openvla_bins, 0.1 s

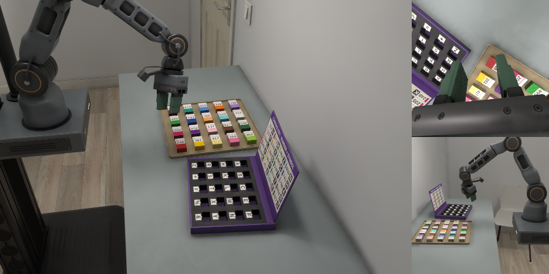R -116 -91 1166, -12 97 23, -77 -24 59, 44. Base. Camera 804, 2 -81 -59

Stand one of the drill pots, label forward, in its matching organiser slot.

137 127 142 122 115 124 118 128 128 128
